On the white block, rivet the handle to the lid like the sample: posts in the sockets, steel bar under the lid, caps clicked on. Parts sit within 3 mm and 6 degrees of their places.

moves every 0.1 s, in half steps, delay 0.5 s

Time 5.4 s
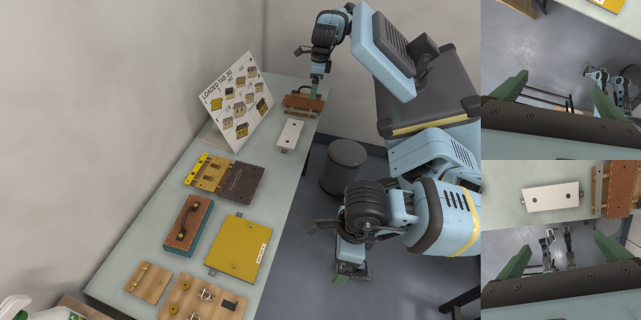C548 R566655481500600500526500596110e607613545 L548657312500600500528500596110e624605298

hold
B500501498
B501505492
B503510485
B505514477
B506519470
B507523463
B508526457
B510529452
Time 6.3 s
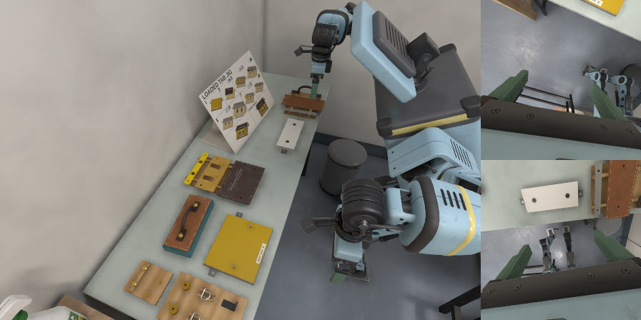C548 R567655482499600500529501596110e609613545 L545657313499600500530500595110e620605297

B511532447
B512535444
B512536442
B513537439
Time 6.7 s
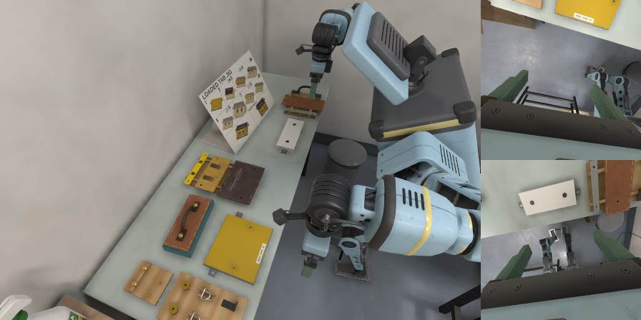C548 R568655483499600500540500592110e616613541 L525657318500600500542500591110e601605294

B513537438
B513537439
B513536440
B512534443
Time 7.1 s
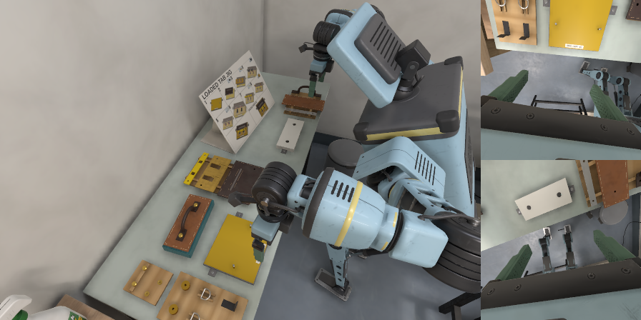C548 R569655484499600500553500585110e627613534 L503657328500600500554500584110e572605292

B511532447
B510530451
B509528455
B507524461
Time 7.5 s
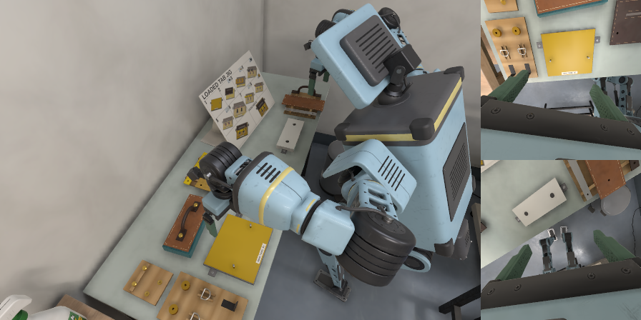C548 R572655486499600500568500574110e637613524 L478658344500600500569500573110e539605297

B506520467
B505515475
B504511482
B502506489
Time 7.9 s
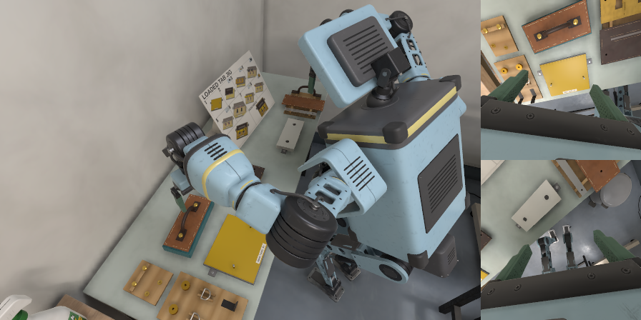C548 R574655487499600500578500563110e644613515 L460658361500600500579500561110e513605305

hold
hold
hold
hold
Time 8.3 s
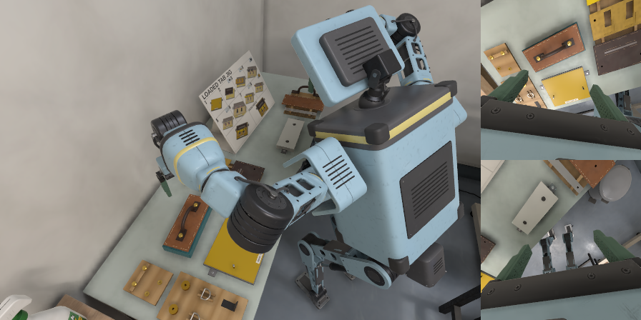C548 R575655487499600500583500556110e648613510 L451658371500600500584500555110e500605311

hold
R503504508500528500460 L494510487500492500460
R506508517500556500460 L486520471500482500460
R509516532500568500460 L475534449500478500460
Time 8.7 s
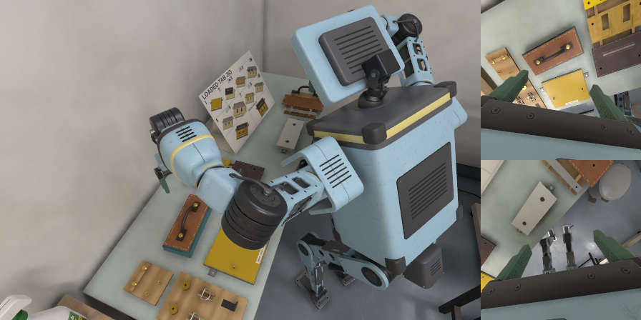C548 R576655487499600500583500556110e648613509 L451657372500600500584500554110e499605311

R512522545500568500460e523500500 L465548432500478500460
R516528559500568500467e529504501 L461556423500480500460
R518530567500566500500e528512504 L460558417500480500460
R519534571500566500500e528518506 L460558417498478501466
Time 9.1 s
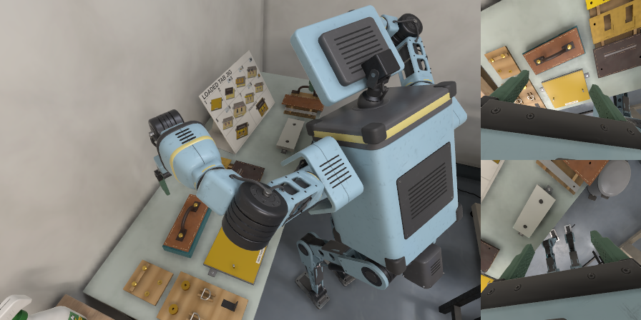C548 R576656489500600500592500538086e649613509 L449660369500600500580500559093e500605310

R519534568502566499500e522516505 L460558417498478501500
R519532571502568499500e519514504 L460560417500478500500
R519534571500568500500e517514504 L461564418500480500500
R517534569500568500500 L462566420498480501500
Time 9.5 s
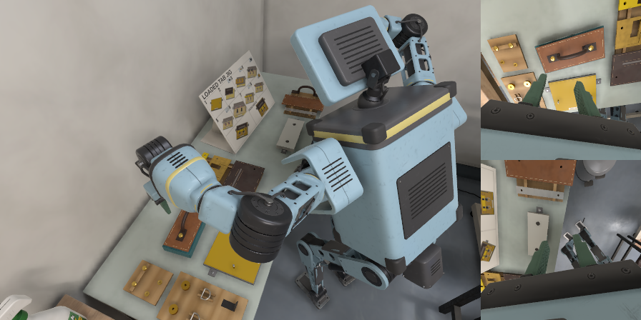C548 R579661501500600500599500489039e655615510 L441671353500600501570499571035e502609306

R519534568502566499500 L463568426498478501500
R520532570502566499500 L467570436498478501500
R519534568502566499500 L473570446500480500500
R517532565502566499500e502510503 L484560467500482500500
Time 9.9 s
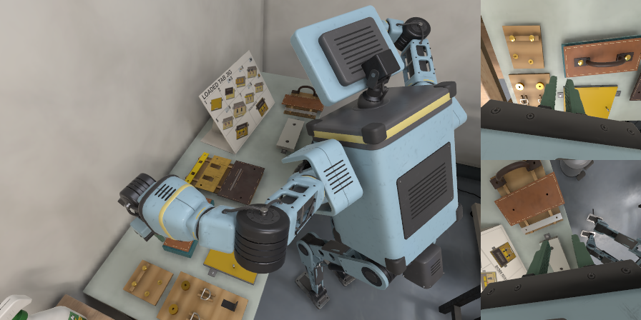C548 R583668516500600500582500442039e659618511 L433684335500600501558499581016e501614303

R517530560500566500500e499506503 L493544488498484501500
R514524553501568502500 L498526497498490501500
R509520541503566501500 L500512500
R508514528502566499500
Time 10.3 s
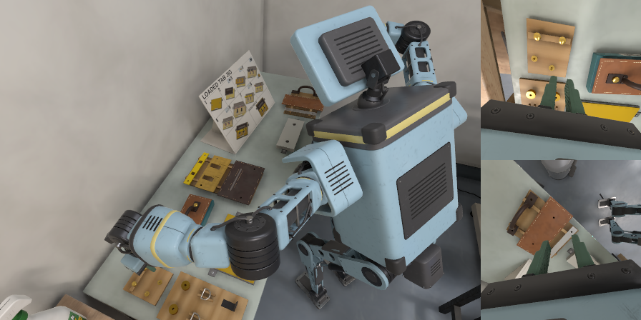C548 R587676531500600500544500410039e661622512 L426699321500600501545499590016e497620303

R504508518500562500500 L500502500
R503504508500540500500
R501502502
hold
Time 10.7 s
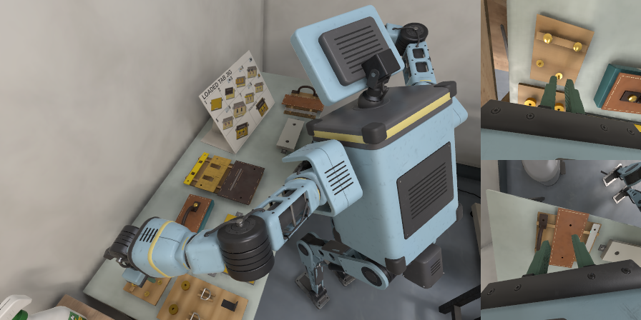C548 R590681542500600500495500400039e661624513 L425705320500600500538500593016e495622304

hold
L501520497
L501540494
L501538497
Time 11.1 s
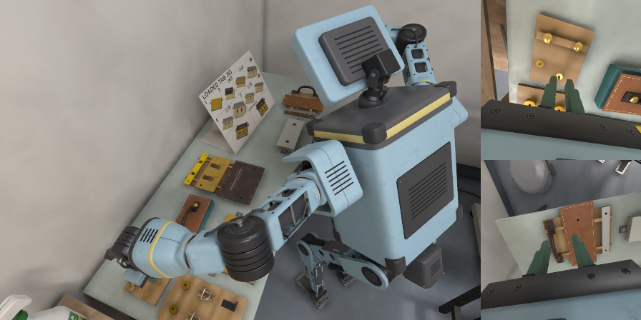C548 R591682544500600499466499406039e660624513 L425706320500600500538500593016e495622304

L500524500
L500512500
hold
L500502500
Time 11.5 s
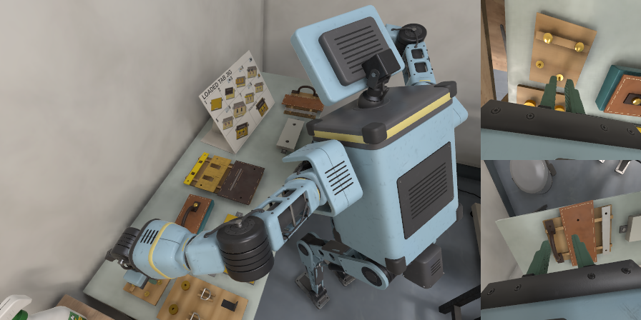C548 R591682544500600500466500406039e660624513 L425710319500600500538500593016e494624304

L500502500500500500484
hold
hold
hold
